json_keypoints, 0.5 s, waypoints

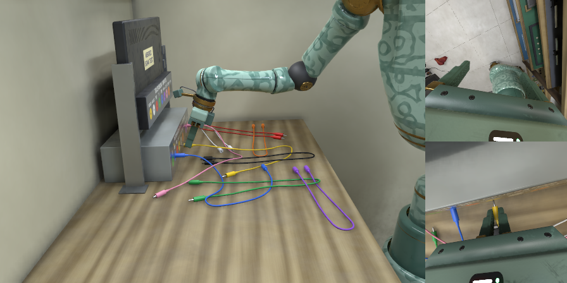R 289 -680 834, 22 -30 -93, -80 -60 0, 11. L 461 242 885, 0 0 -100, 0 -100 0, 110. Base. Camera 1176 181 1230, -72 -62 -31, -64 77 -5
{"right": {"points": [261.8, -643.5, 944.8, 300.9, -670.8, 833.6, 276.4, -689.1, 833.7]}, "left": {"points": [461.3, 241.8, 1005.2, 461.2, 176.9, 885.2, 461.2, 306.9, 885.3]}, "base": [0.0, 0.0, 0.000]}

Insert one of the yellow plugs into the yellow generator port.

{"right": {"points": [269.3, -654.7, 945.6, 304.2, -685.2, 834.5, 288.1, -697.2, 834.5]}, "left": {"points": [461.1, 241.9, 1005.2, 461.0, 176.9, 885.2, 461.0, 306.9, 885.3]}, "base": [0.0, -0.1, 0.000]}
